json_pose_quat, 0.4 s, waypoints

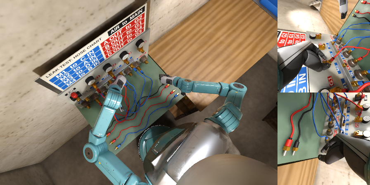R 440 -298 964, 55 -43 -72, 62 79 0, 2, tips 16 34 123, 16 59 124, 6 44 74. L 546 17 1191, 53 15 -83, -25 97 1, 8, tips 15 -30 124, 16 -63 125, 6 -43 74. Base. Camera 236 106 2104, 19 -16 -97, -64 -77 0
{"right": {"position": [0.440, -0.298, 0.964], "rotation": [0.356, 0.304, 0.876, -0.121], "gripper": 0.002, "thumb": [0.016, 0.034, 0.123], "index": [0.016, 0.059, 0.124], "middle": [0.006, 0.044, 0.074]}, "left": {"position": [0.546, 0.017, 1.191], "rotation": [0.285, -0.119, 0.950, 0.043], "gripper": 0.008, "thumb": [0.015, -0.030, 0.124], "index": [0.016, -0.063, 0.125], "middle": [0.006, -0.043, 0.074]}, "base": [0.000, 0.000, 0.000]}

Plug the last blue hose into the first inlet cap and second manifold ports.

{"right": {"position": [0.381, -0.311, 0.942], "rotation": [0.324, 0.494, 0.782, -0.197], "gripper": 0.007, "thumb": [0.015, 0.031, 0.124], "index": [0.015, 0.063, 0.125]}, "left": {"position": [0.532, 0.161, 1.166], "rotation": [0.308, -0.262, 0.910, 0.095], "index": [0.016, -0.064, 0.125], "middle": [0.006, -0.043, 0.075]}}
